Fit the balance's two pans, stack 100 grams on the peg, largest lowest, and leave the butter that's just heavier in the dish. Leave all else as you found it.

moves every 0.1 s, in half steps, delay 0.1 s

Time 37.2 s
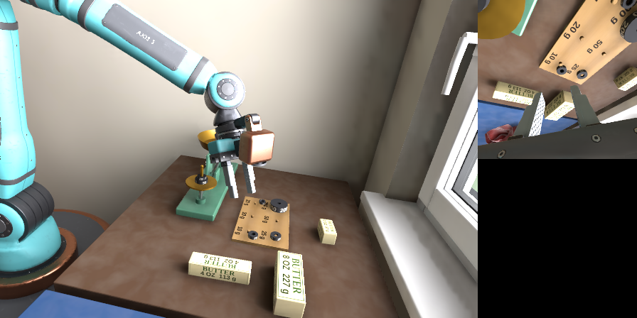C523 R514586393526589462582500557039

R527550477
R507530493
hold
hold
hold
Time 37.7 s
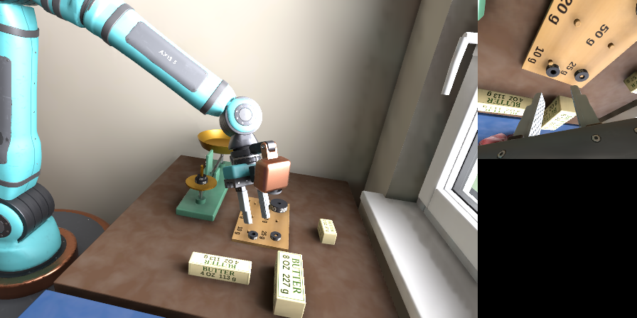C523 R519594389525588461584500555039

R497512501
R497528501
R497544501
R498548499
R498540499
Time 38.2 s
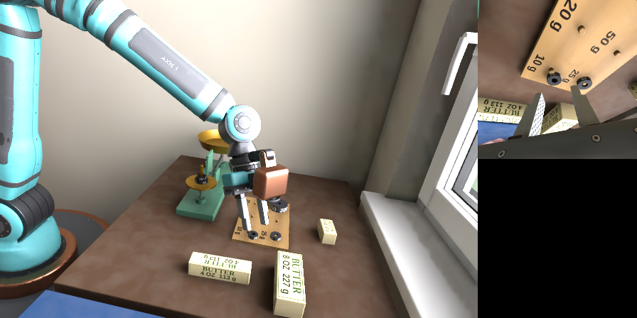C523 R519601389525588461584500555039

R498524499
R497508501
hold
hold
R498498499501500498480
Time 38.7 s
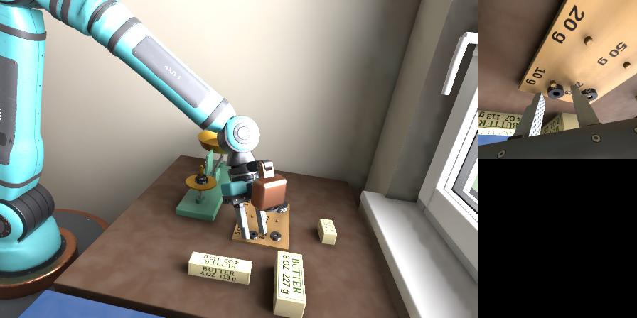C523 R519605389525588461584500555039

hold
hold
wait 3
R497478501
R493458503
R479434515500496500500
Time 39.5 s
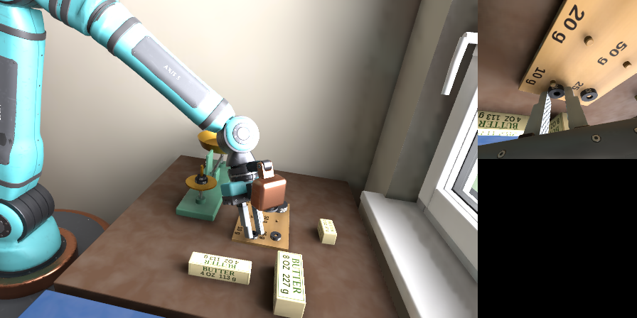C523 R519603389526588461584500555022

R461424527500492500500
R450426539500478500500
R445434542500466500500
R438436551500458500500
R424432559500456500500
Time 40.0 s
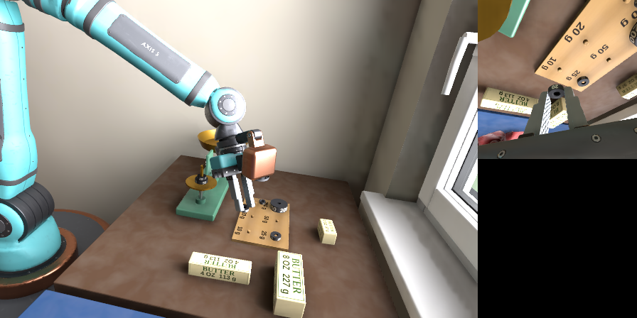C523 R510588396531588465574500567022

R418426565500456500500
R416428565501458501500
R424434562503458500500
R432442556503460501500
R445462544502470499500
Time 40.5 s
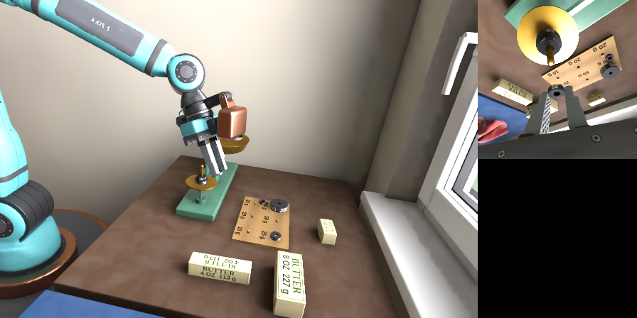C523 R492572411541588478547500588022

R460484531500482500500
R478500519
hold
hold
hold
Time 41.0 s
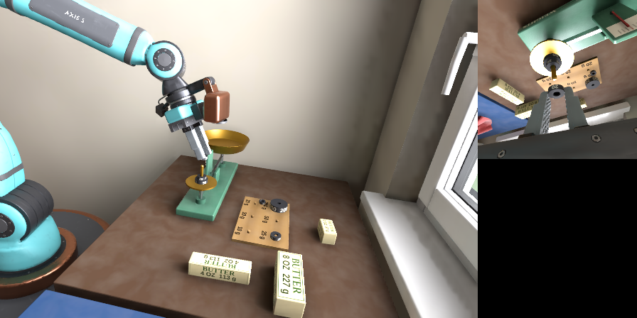C523 R485570416544588483537500593022

R497508499
R497520499
R497526499
R498526501
R498532501
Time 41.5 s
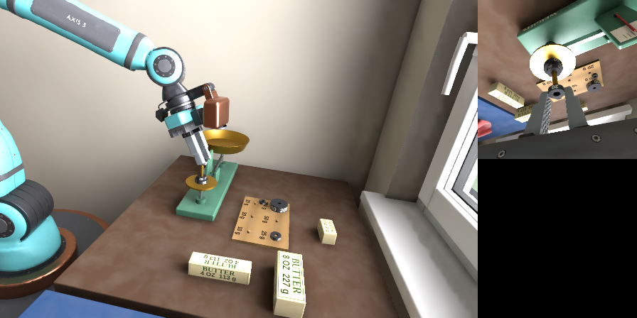C523 R485574416543588483537500593022

R498540501
R498538501
R498526501
hold
hold
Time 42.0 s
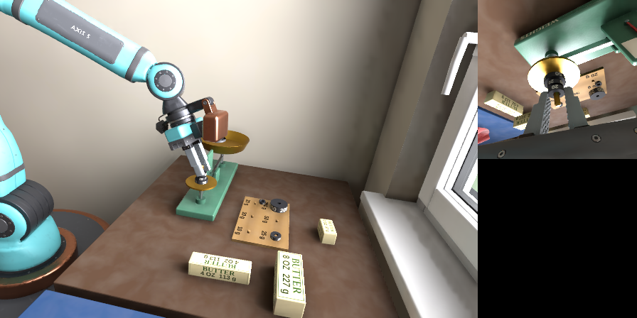C523 R485581416543588483537500593022

hold
R497498499500500500513
hold
hold
R498498501
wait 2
R500480500
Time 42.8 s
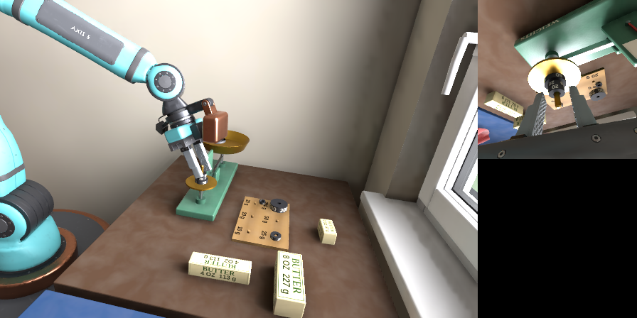C523 R485581416543588483537500593035

R505462502
R530446510500498500500
R556446516501492502500
R573464520501480504500
R577482522500470506500
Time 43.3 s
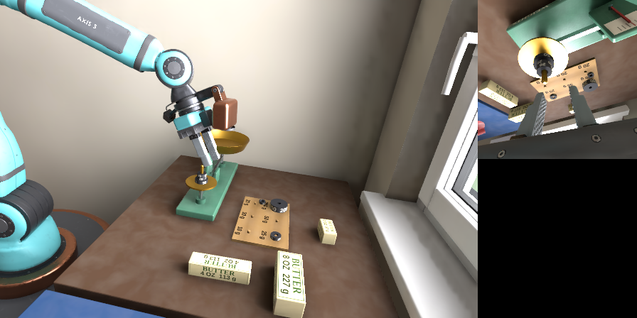C523 R494572418543589485533500595035

R583496524501462508500
R591504528501460510500
R592514529502460510500
R587522527501462508500
R576534523503466508500
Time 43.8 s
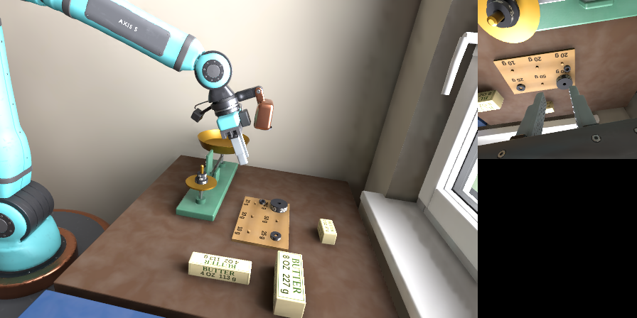C523 R514574424538592498503501600035

R569546522502472506500
R558570518502482504500
R545584513
R525582507
R510560503
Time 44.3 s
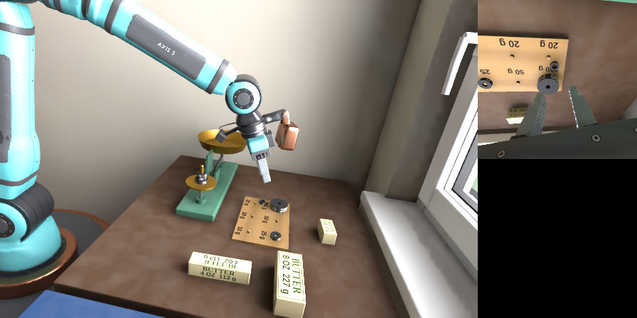C523 R527590428535594504489500599035

R500532500
hold
hold
hold
R498512500
R498528498
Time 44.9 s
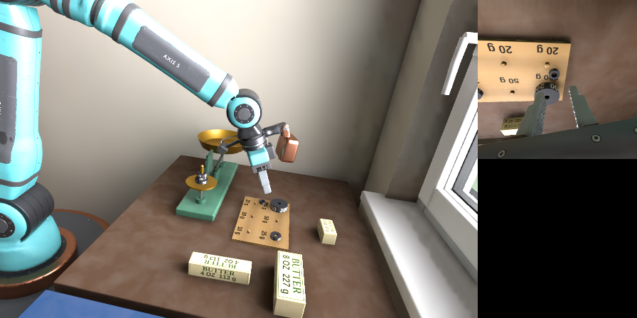C523 R528595428535593504489500599035

R498544498
R498546498
R498538500
R498524500
hold
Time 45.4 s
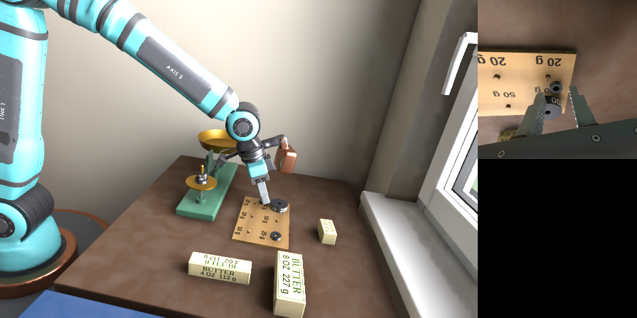C523 R528604428535594504489500599035

hold
hold
R498498500500500498480
hold
hold
hold
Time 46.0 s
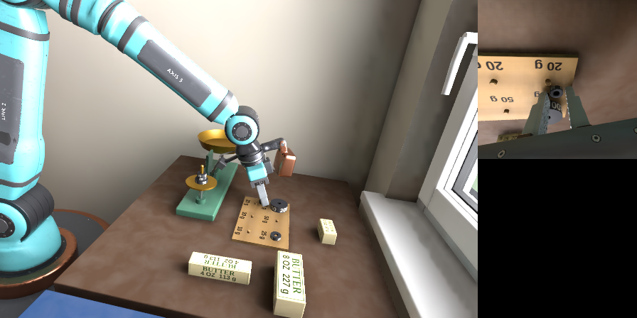C523 R528605428536593504489500599018

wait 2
R496482500
R494464499
R477438493
R455424487500502500500
R432418481500506500500
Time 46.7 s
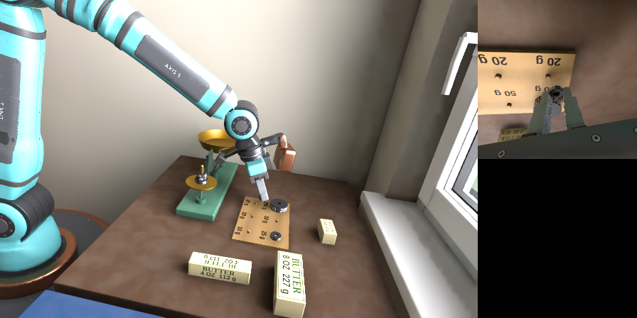C523 R526598428536593504489500599018

R418422477500512500500
R412428476500514500500
R408432475500512500500
R407434474500512500500
R405434473500512500500
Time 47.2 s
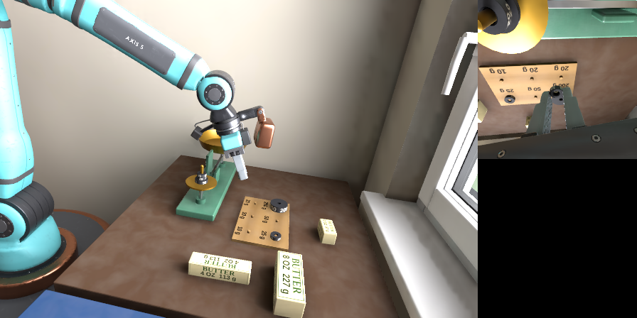C523 R507582423537593501498500600018

R406434473500512500500
R410440477500512500500
R427462480
R449484486
R474500494500502502500
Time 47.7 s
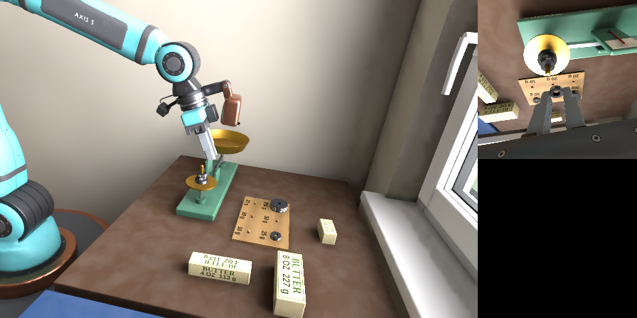C523 R487569417537593498506499600018

hold
hold
hold
hold
hold
R498508500
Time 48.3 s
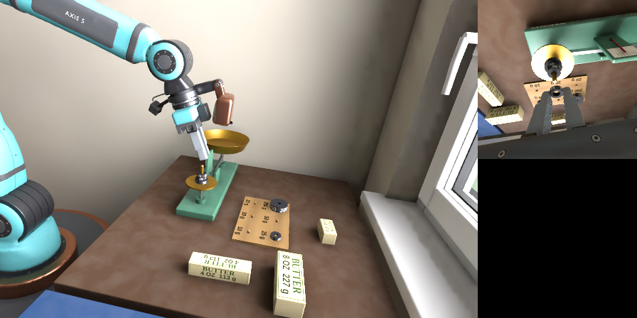C523 R485570417536593498507499600018

R498518500
R498524500
R500524500
R498528500
R498530500
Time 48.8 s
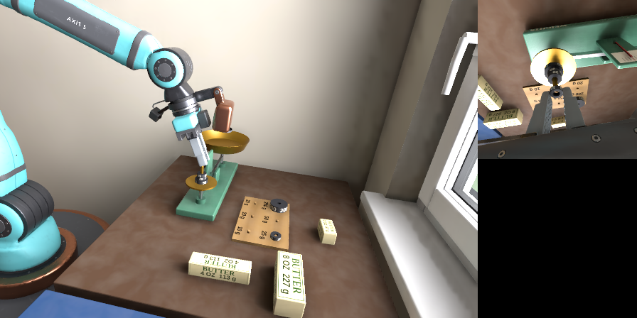C523 R486575417536593498507499600018

R498526500
R498518500
hold
hold
hold
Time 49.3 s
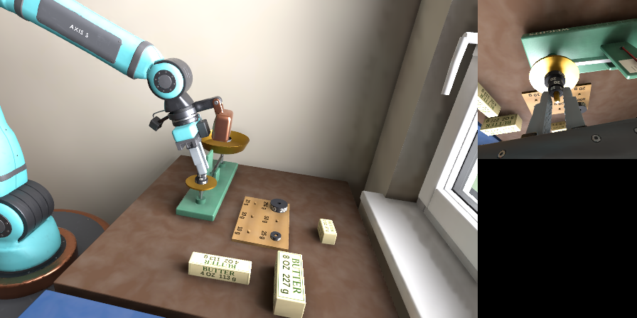C523 R485580417536593498507499600018

R500498500500500500513
hold
hold
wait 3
R498476498
R499454488
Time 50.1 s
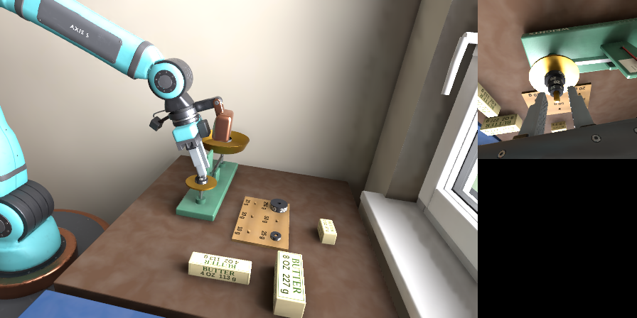C523 R486580417536593498507499600031

R509444453498500498500
R518452415498502496523
R526476386500504494500
R529494376499506492500
R530510371497506492500
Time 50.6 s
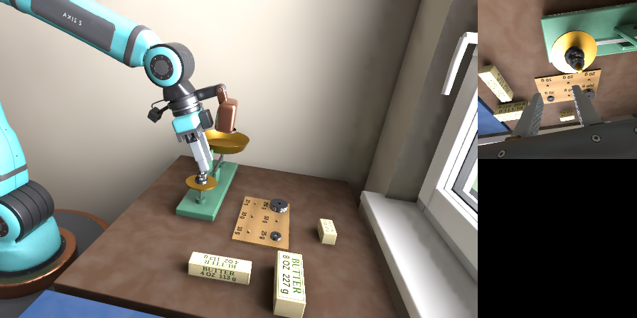C523 R489570401538592498508499600054

R529518371497504492500
R530524373497504490500
R528536377497506490500
R524556389497506492500
R521576407
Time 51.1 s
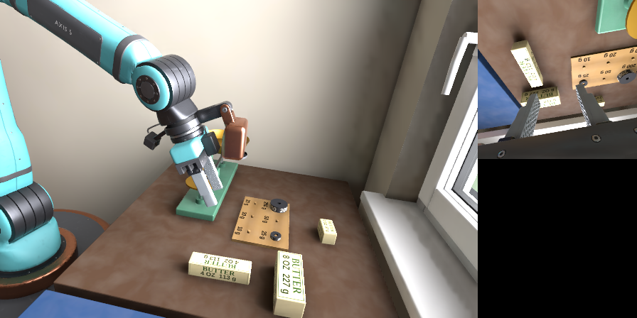C523 R496576372544590495512500599054

R513580440
R506570471
R499540492
hold
hold
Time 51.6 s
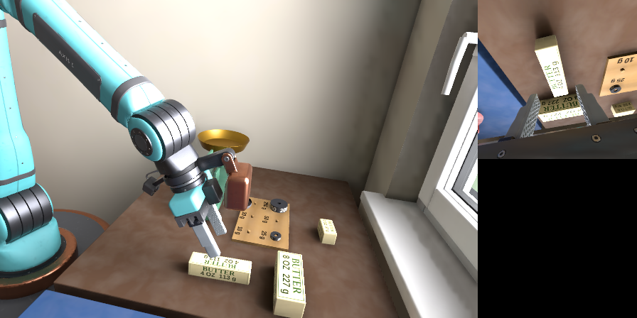C523 R499591361545589494513500599054

hold
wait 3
R500500502
hold
hold
hold
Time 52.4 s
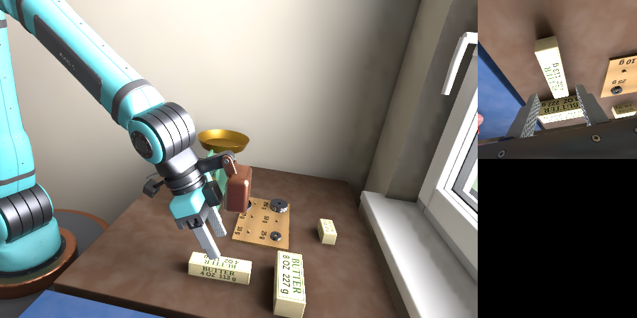C523 R499591362545589494513500599054

R500510500
R502526500
R506544499
R508554499
R510554499
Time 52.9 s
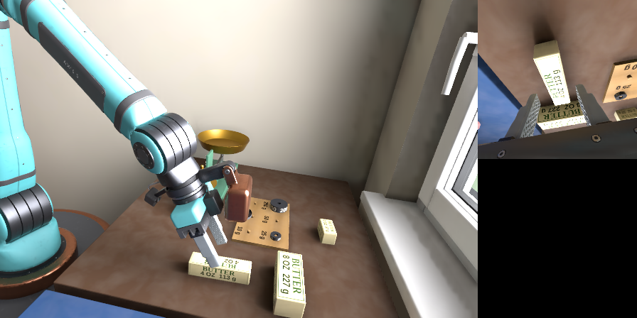C523 R500598361545589494513500599054

R508548499
R504534499
R502522500
hold
hold
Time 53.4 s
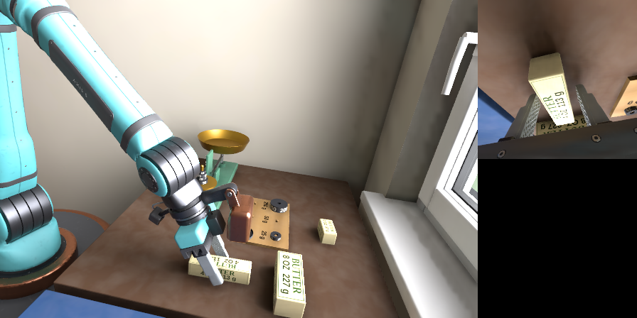C523 R501606361545589494513500599054

hold
R498498500500500500477
hold
hold
hold
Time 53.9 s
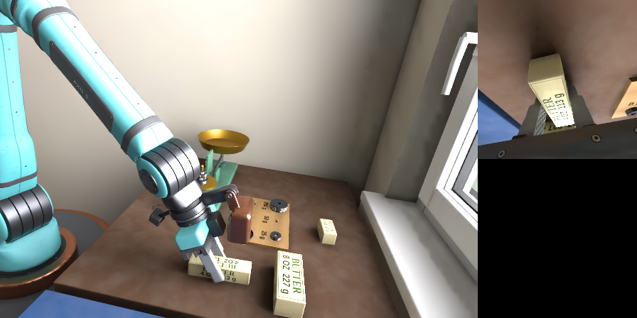C523 R501607361545589494513500599032

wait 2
R498476500
R498450502
R499412506
R498388514
R498376529
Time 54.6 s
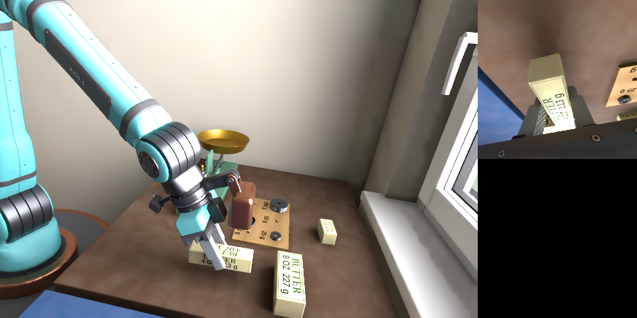C523 R501594362545589494513500599032

R496380547
R495398571500494500500
R494418594500488500500
R494446612500484500500
R492466623500482500500
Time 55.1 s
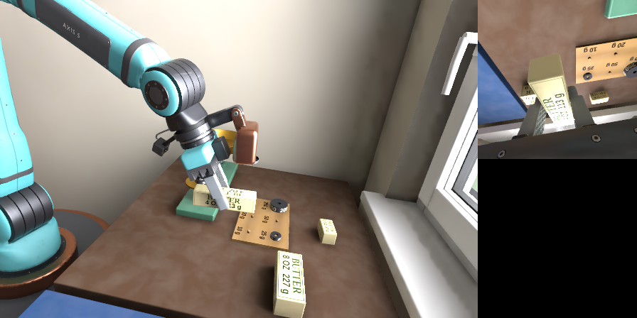C523 R501572379545589496507501600032

R492482629502484500500
R492488631502484498500
R493490632502486498500
R492490632500484500500
R491490632500484500500
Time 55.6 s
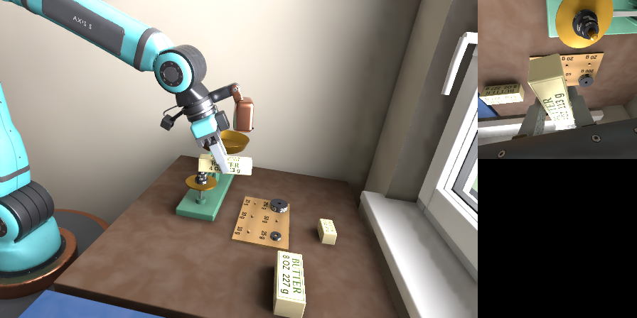C523 R499569409546589501495501600032

R492492632502484500500
R492492632502486500500
R491490632502486500500
R491490632502486500500
R490490632502484498500
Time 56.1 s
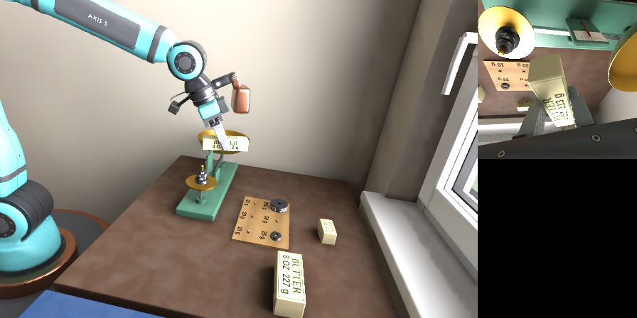C523 R497567439545589506484501599032

R491492632502484500500
R492492631502484500500
R493498631502484500500
R493506626502484499500
R494522595
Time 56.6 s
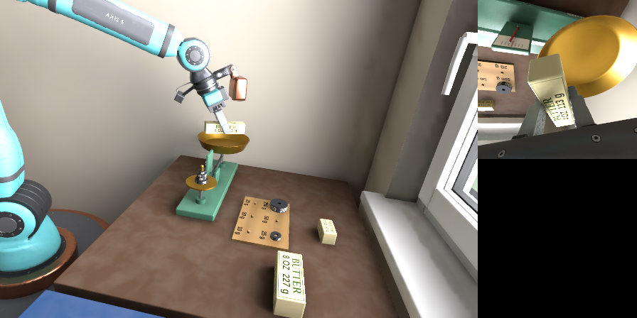C523 R496566468544589512472501596032

R495532559502494501500
R496526526
R497512510
hold
hold
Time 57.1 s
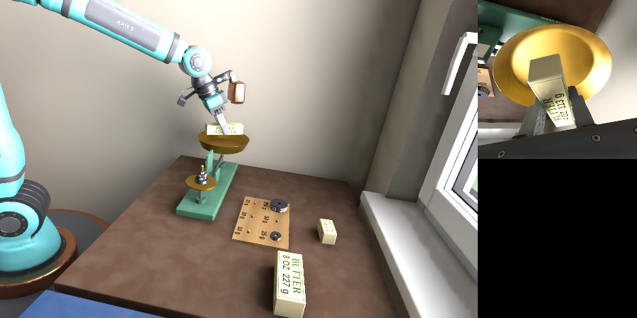C523 R495571476543589514470500595032

hold
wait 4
R499510497
R499524497
R498540499
R498546499
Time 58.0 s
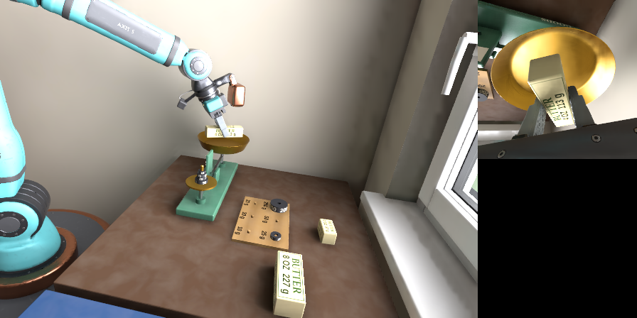C523 R496575476543589514470500595032

R496540499
R498530499
R496522499
R498518499
R498516499
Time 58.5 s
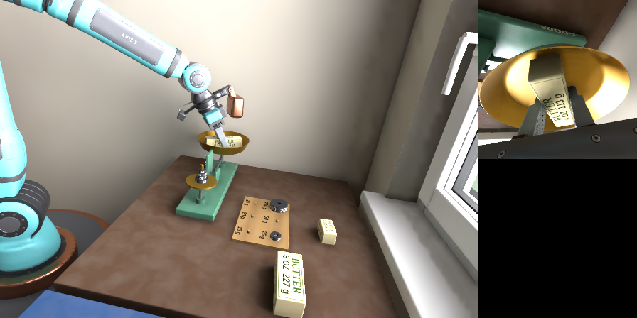C523 R495583476543589514470500595032

R498512499
hold
hold
hold
R498498499500500500514
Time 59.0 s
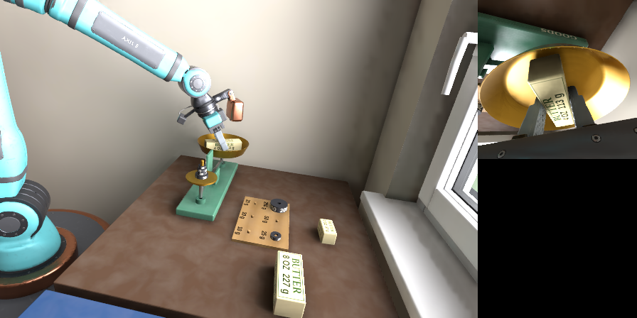C523 R495585476543589514470500595032

hold
hold
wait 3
R496482499
R496462499
R494436498
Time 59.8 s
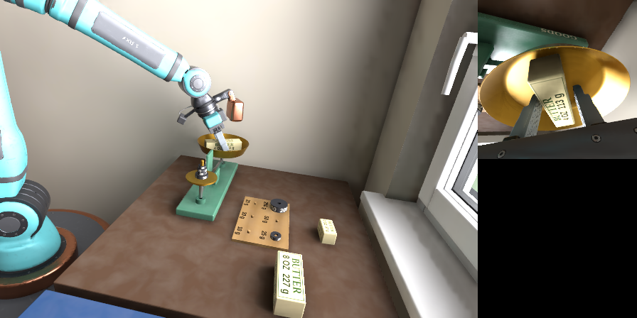C523 R495584476543589514470500595046

R492420498
R487402496
R481392494501500498540
R473388492500500500540
R471392491500500500540
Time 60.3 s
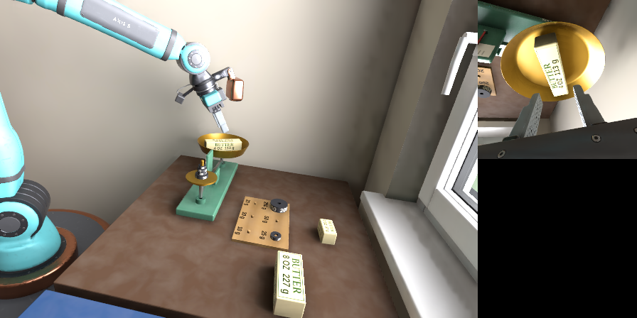C523 R493564475544589514470500595067

R475410494500500500532
R480434496
R490464497
hold
R498496499
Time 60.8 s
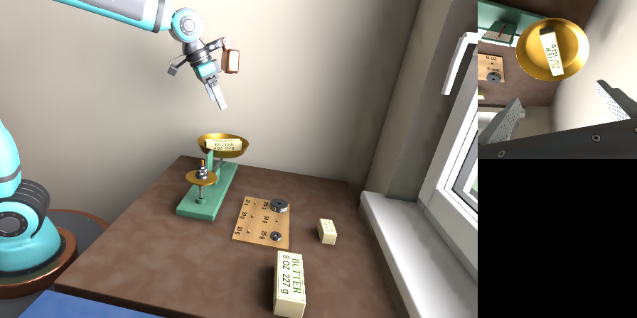C523 R489548474543589514470500595110

hold
hold
hold
hold
hold
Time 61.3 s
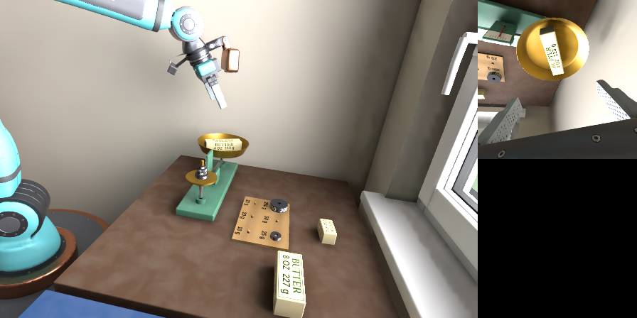C523 R489548474543589514470500595110

hold
hold
hold
hold
hold
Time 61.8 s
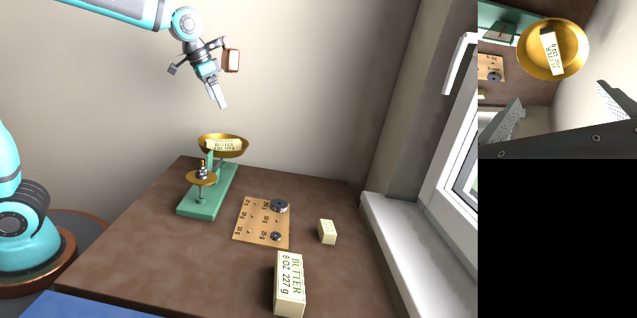C523 R489548474543589514470500595110

done
